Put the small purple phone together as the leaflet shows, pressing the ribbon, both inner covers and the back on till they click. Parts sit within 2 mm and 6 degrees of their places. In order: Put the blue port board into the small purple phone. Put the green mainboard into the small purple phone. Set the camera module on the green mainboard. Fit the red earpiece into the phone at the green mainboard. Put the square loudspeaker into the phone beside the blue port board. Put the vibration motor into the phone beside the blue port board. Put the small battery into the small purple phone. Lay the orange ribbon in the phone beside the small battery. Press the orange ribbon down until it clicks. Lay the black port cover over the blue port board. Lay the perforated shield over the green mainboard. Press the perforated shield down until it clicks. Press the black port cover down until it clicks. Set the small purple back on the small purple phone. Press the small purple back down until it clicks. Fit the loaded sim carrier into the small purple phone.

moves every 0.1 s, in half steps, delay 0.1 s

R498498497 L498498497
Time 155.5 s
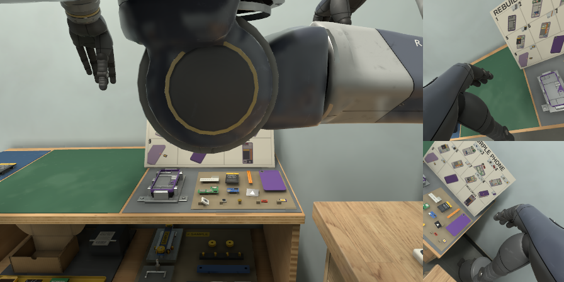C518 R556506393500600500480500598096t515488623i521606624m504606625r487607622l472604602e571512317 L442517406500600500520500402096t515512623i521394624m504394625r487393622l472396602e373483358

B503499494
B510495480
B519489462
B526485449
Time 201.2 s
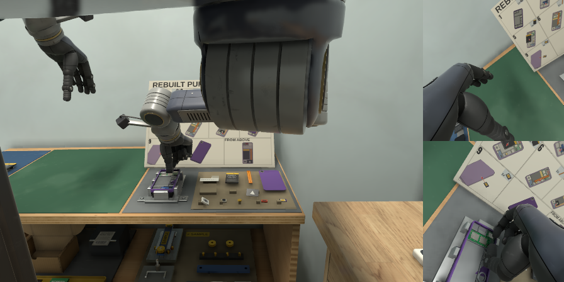C518 R471582433502600502513497599003t518533607i518560607m506543570r490541561l478540555e543527384 L417525426500600500494500400096t515512623i521394624m504394625r487393622l472396602e347500370

R567488477m500500502r500500502l500500502e567492460
R557492481498496501500m500500502r500500502e555492464
R541494485498496501500r500500502l501500502
R524496489498498501500r500500502
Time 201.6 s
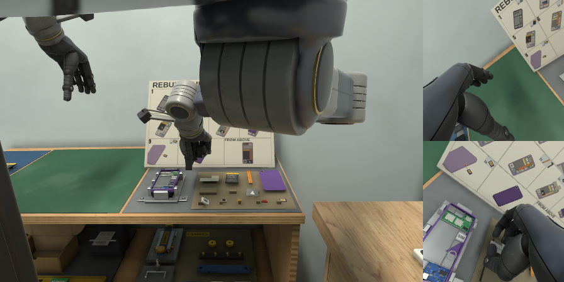C518 R484579429501600501510499600004t518533607i518561608m506543573r490541564l478540558e556525376 L417525426500600500494500400096t515512623i521394624m504394625r487393622l472396602e347500370

R510498493498498501500l501500501
Rr500499501
hold
hold
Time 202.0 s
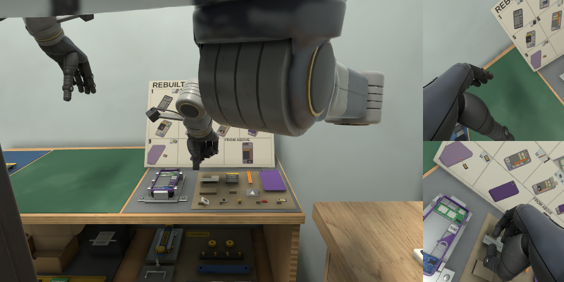C518 R488579428500600500508500600004t518533607i518561608m506543574r490541566l479540559e560525373 L417525426500600500494500400096t515512623i521394624m504394625r487393622l472396602e347500370

R510500486
R521502474500498500500
R533504459
R541506446500498500500
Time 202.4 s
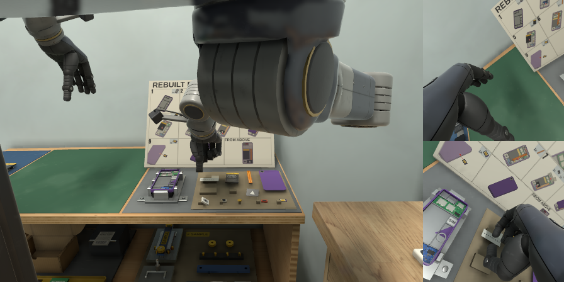C518 R491579424500600500507500600004t518533607i518561608m506543574r490540566l479540559e562525371 L417525426500600500494500400096t515512623i521394624m504394625r487393622l472396602e347500370

R546508439500498500500e544502444
R546510436500498500500e547496437
R540510445500498500500
R530510458500498500500
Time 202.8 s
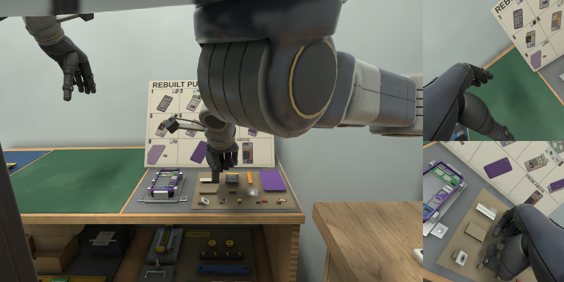C518 R501582411500600500506500600004t518533607i518561608m506543574r490540566l479540559e572526358 L417525426500600500494500400096t515512623i521394624m504394625r487393622l472396602e347500370

R519506475
R508502487
R503500493499498498500
R501500497
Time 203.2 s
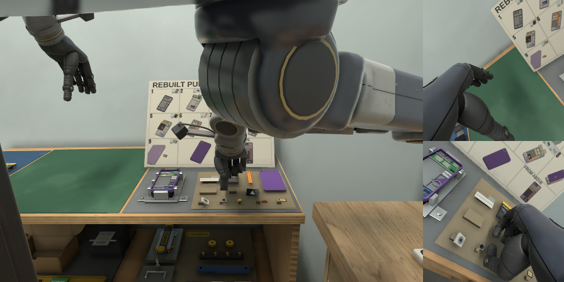C518 R504583406500600500505500600004t518533607i518561608m506543574r490540566l479540559e577526350 L417525426500600500494500400096t515512623i521394624m504394625r487393622l472396602e347500370

R500500500500500500500
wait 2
R501498497
Rt503501501i499503501m500500501
Rt523513502i498519509m499501514r500499505l500500501
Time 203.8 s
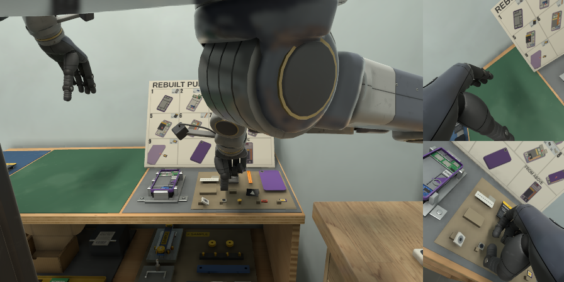C518 R504583406500600500505500600004t518533607i518561608m506543574r490540566l479540559e577526350 L417525426500600500494500400096t515512623i521394624m504394625r487393622l472396602e347500370

Rt541529495i498551508m497530545r499509535l500499514
Rt542545482i506568493m496582543r494551554l492520540
Rt522552470i510558480m499601513r493595531l481562538
Rt498545469m501575485r494588500l480578512
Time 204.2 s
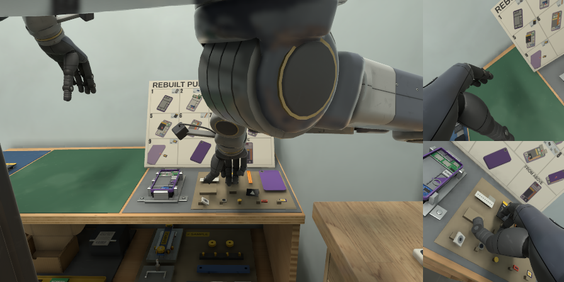C518 R504583406500600500505500600027t565568599i519623612m503597627r487568616l477547590e577526350 L417525426500600500494500400096t515512623i521394624m504394625r487393622l472396602e347500370

Rt487527481i505511491l488557489
Rt493510492i500499502m501506495l497521488
Rt497494505i494477519m499481512r501495503l501503497
Rt495479512i491445529m499433516r502456516l503483510
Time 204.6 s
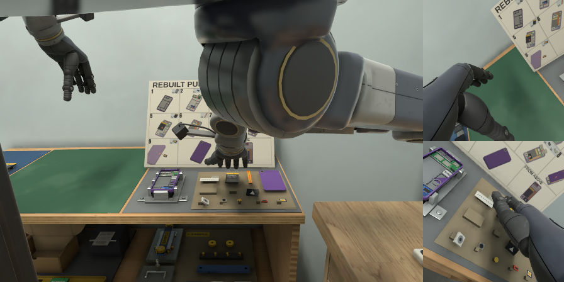C518 R504583406500600500505500600026t558603574i525640601m504647608r483638605l459616591e577526350 L417525426500600500494500400096t515512623i521394624m504394625r487393622l472396602e347500370

Rt485465513i492420521m501404483r506414496l511441507
Rt473456503i497435507m503423457r506416459l516427479
Rt471462498m502465457r504452447l513447458
Rt479475494l509481466
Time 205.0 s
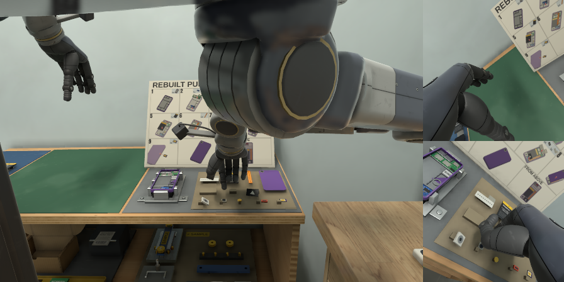C518 R504583406500600500505500600000t537562586i516558627m506546589r489543587l472545586e577526350 L417525426500600500494500400096t515512623i521394624m504394625r487393622l472396602e347500370

Rt492491496i500496499m500498493
Rt496496497i500495499m500500495r500500497l501500495
R501506497t498498498
R503518498
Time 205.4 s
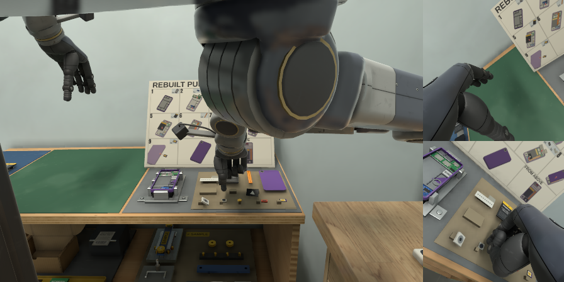C518 R504583406500600500505500600000t522546581i517550625m506544575r490540566l478538561e577526350 L417525426500600500494500400096t515512623i521394624m504394625r487393622l472396602e347500370

R503522498
R501514497
R501508497
R501508497
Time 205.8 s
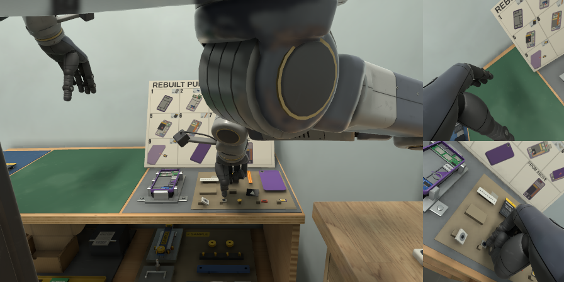C518 R505587406500600500505500600000t521544580i517548625m506544574r490540566l478539560e577528349 L417525426500600500494500400096t515512623i521394624m504394625r487393622l472396602e347500370

R499508498
R500508500
R501504497
R503504493e504494499
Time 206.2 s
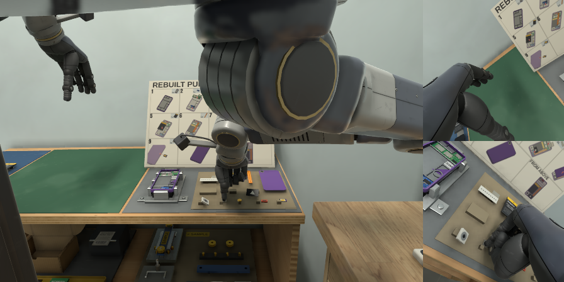C518 R505588406500600500505500600000t521544580i517547624m506544574r490540566l478539560e576529349 L417525426500600500494500400096t515512623i521394624m504394625r487393622l472396602e347500370

R506504491
R511504488
R511504488
R509504489
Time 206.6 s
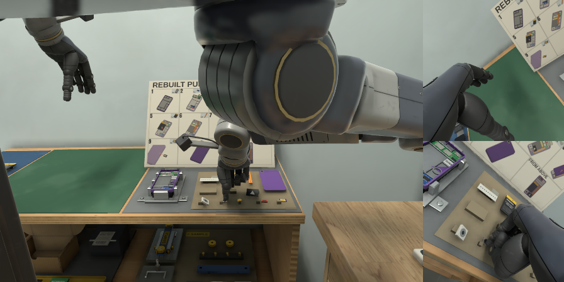C518 R506588405500600500505500600000t521544580i517547624m506544574r490540566l478539560e577528347 L417525426500600500494500400096t515512623i521394624m504394625r487393622l472396602e347500370

R504502492
R501496497
R499490498
R499478498
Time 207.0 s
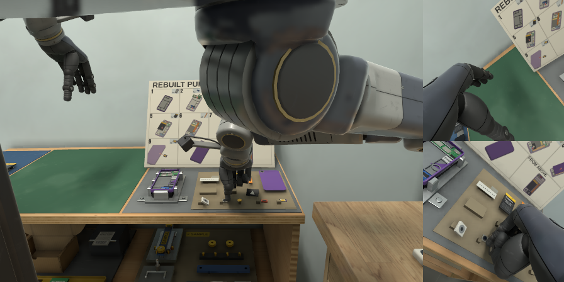C518 R507588404500600500505500600000t521544580i517548625m506544574r490540566l478539560e578528346 L417525426500600500494500400096t515512623i521394624m504394625r487393622l472396602e347500370

R499472498
R499474498
R499482498
hold
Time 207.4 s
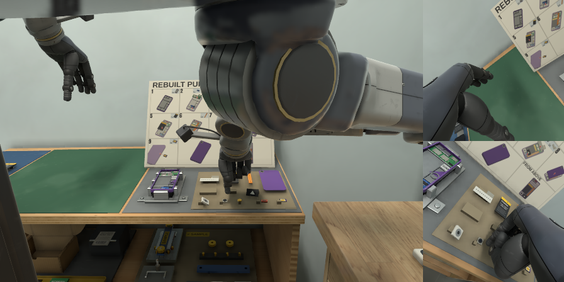C518 R507583404500600500505500600000t521544580i517548625m506544574r490540566l478539560e578526347 L417525426500600500494500400096t515512623i521394624m504394625r487393622l472396602e347500370

hold
hold
R495500503
R488500508
R490500507
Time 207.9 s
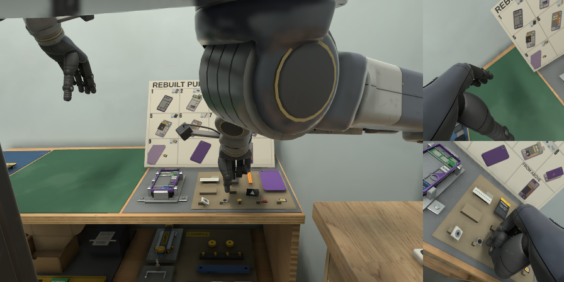C518 R506583405500600500505500600000t521544580i517548625m506544574r490540566l478539560e578526348 L417525426500600500494500400096t515512623i521394624m504394625r487393622l472396602e347500370

R495500503
hold
R499498498
hold
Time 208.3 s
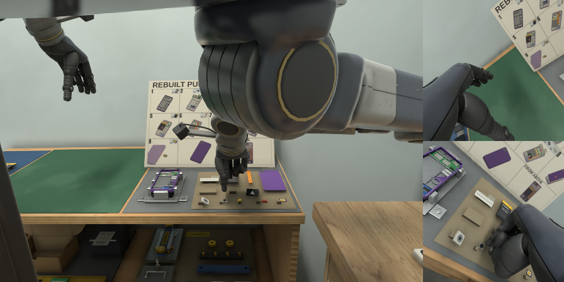C518 R505583406500600500505500600000t521544580i517548625m506544574r490540566l478539560e577526350 L417525426500600500494500400096t515512623i521394624m504394625r487393622l472396602e347500370

R499500498
R499502498
R502512499e502500499
R503522498e502504496
R503518498
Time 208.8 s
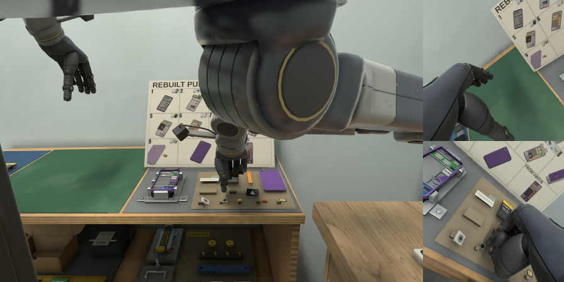C518 R505584406500600500505500600000t521544580i517548625m506544574r490540566l478539560e577526350 L417525426500600500494500400096t515512623i521394624m504394625r487393622l472396602e347500370

R502510496
R501508497
R499508498
R500508500
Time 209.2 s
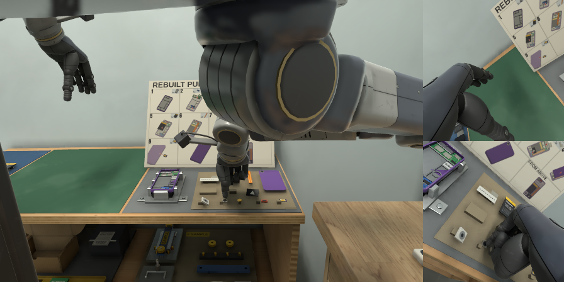C518 R505587406500600500505500600000t521544580i517548625m506544574r490540566l478539560e577528349 L417525426500600500494500400096t515512623i521394624m504394625r487393622l472396602e347500370

R502506499
R502504496
R503502493
R505502489
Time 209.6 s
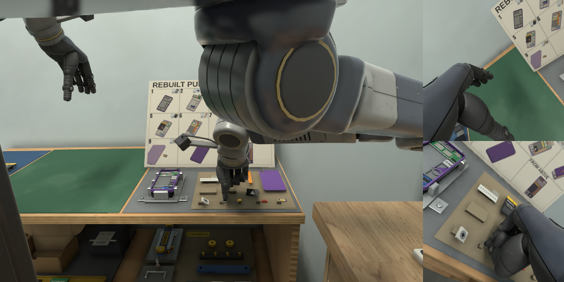C518 R505589406500600500505500600000t521544580i517548625m506544574r490540566l478539560e577528348 L417525426500600500494500400096t515512623i521394624m504394625r487393622l472396602e347500370

R508502487500500500500i500499500
R507502488
R505502489
R501500494i500498499
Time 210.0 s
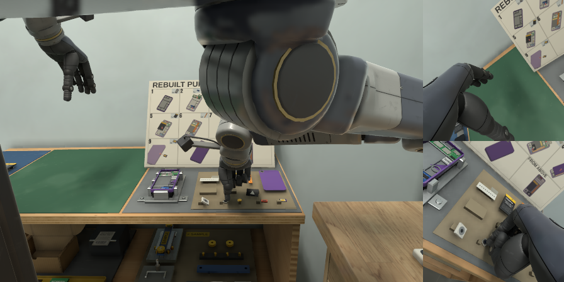C518 R507589405500600500505500600000t521544580i517549625m506544574r490540566l478539560e578528346 L417525426500600500494500400096t515512623i521394624m504394625r487393622l472396602e347500370

R499496498
R497484499i501497499
R499474498i500501501
R501474497i500501500
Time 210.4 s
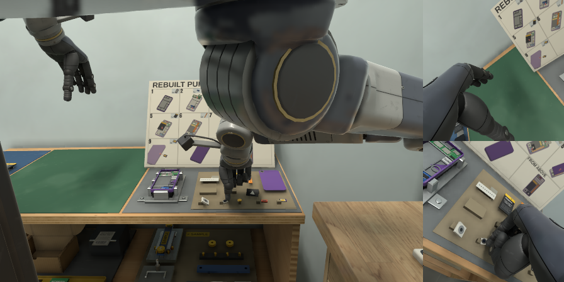C518 R507587404500600500505500600000t521544580i517547624m506544574r490540566l478539560e578528346 L417525426500600500494500400096t515512623i521394624m504394625r487393622l472396602e347500370

R499476498
R499486498
hold
Ri500502501
